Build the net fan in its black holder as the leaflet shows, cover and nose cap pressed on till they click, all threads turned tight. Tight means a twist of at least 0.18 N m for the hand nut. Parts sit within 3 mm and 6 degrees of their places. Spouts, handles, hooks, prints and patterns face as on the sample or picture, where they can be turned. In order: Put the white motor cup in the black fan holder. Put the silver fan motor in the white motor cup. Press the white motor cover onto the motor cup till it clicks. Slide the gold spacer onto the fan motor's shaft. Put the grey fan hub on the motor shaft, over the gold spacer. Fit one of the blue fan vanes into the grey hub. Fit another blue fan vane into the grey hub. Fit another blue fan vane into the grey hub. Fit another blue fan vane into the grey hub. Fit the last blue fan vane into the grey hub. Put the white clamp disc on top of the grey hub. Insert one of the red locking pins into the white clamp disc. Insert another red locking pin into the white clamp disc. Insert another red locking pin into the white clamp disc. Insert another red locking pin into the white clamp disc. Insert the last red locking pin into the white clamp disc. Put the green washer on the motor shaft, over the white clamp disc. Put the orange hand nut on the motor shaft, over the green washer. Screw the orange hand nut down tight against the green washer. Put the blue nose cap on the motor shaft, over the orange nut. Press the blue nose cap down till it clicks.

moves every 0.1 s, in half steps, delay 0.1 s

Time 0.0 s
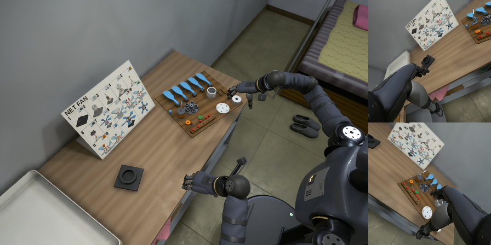C555 R577708434500600500413500550096t515488623i521606624m504606625r487607622l472604602e662696455 L527712329500600500587500450096t515512623i521394624m504394625r487393622l472396602e542695242

hold
R500496500 L500496500
R500484500e500486500 L500484500e500486500
R500470500e500470500 L500470500e500470500
R502458499e500458500 L502458499e500458500
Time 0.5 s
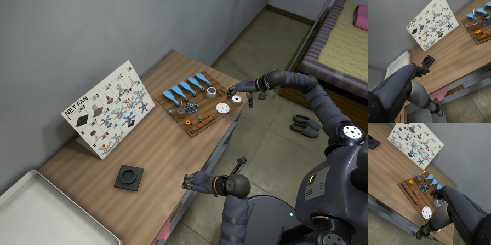C555 R577705434500600500413500550096t515488623i521606624m504606625r487607622l472604602e662695455 L526709329500600500587500450096t515512623i521394624m504394625r487393622l472396602e542694243

R502450499e497456499 L502450499e499456503
R500448500e497454499 L500448500e499454503
R500452500e500452500 L500452500e499454503
R500456500e500456500 L500458500e500456500
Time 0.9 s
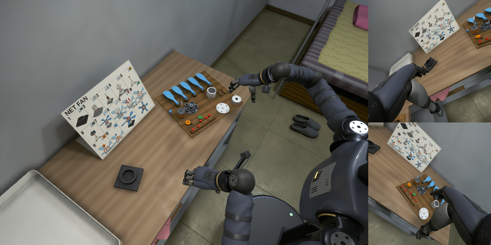C555 R577695434500600500413500550096t515488623i521606624m504606625r487607622l472604602e662686455 L527699329500600500587500450096t515512623i521394624m504394625r487393622l472396602e542684243

R500458500e500458500 L500458500e500458500
R500458500e500458500 L500458500e500458500
R500460500e502460499 L500460500e500458500
R500456500e500458500 L500456500e500456500
